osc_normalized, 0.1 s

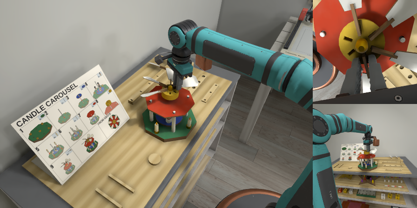R 602 -176 213, 2 3 -100, 82 -57 0, 14. Base. Camera 323 521 834, 34 -63 -70, -88 -48 0

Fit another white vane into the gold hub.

[-0.002, -0.001, 0.004, -0.005, 0.002, 0.000, 0.68, 0.000, 0.000, 0.000]
